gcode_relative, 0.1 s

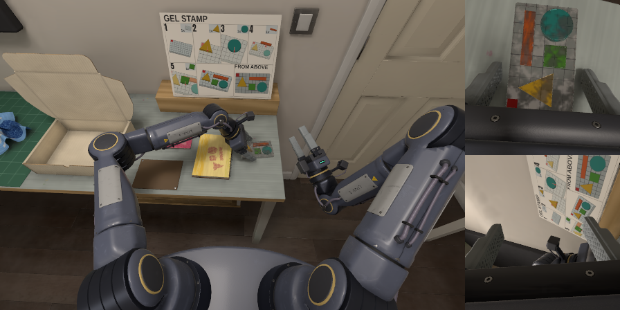R 496 -183 171, 81 46 35, 38 4 -92, 91. L 554 -45 22, 8 -57 -82, -99 -14 0, 90. Base. Camera 46 3 682, 58 3 -81, 5 -100 0

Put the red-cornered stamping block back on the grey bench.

T2 G91 G1 X-0.3 Y3.0 Z13.2
